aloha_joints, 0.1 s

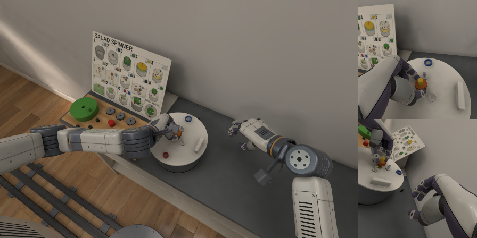R joints 33 46 -27 95 91 -59 -43, 580 -207 198, 17 30 -94, 47 81 35, 27, tips 15 26 124, 24 68 126, 6 68 125, -9 40 66, -21 39 60. L joints 38 18 -64 112 -1 -94 107, 527 -5 150, 29 -37 -88, -83 -55 -4, 11, tips 16 -29 124, 15 -66 125, 7 -45 63, -10 -43 56, -22 -41 51. Torso joints 811. Base. Camera 241 -194 753, 47 29 -83, 49 -87 -2
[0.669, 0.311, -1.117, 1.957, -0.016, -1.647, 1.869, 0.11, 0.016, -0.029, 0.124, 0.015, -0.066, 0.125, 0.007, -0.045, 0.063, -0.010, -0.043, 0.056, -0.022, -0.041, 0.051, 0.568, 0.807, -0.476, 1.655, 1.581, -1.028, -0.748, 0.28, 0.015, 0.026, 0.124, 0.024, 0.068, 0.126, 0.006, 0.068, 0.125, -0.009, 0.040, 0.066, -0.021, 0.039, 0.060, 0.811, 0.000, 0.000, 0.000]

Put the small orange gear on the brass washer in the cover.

[0.654, 0.315, -1.127, 1.936, -0.032, -1.616, 1.878, 0.00, 0.016, -0.037, 0.122, 0.016, -0.057, 0.123, 0.007, -0.044, 0.063, -0.010, -0.043, 0.056, -0.021, -0.041, 0.051, 0.567, 0.807, -0.476, 1.654, 1.581, -1.028, -0.750, 0.27, 0.015, 0.025, 0.124, 0.024, 0.068, 0.126, 0.006, 0.068, 0.126, -0.009, 0.040, 0.066, -0.021, 0.039, 0.060, 0.811, 0.000, 0.000, 0.000]
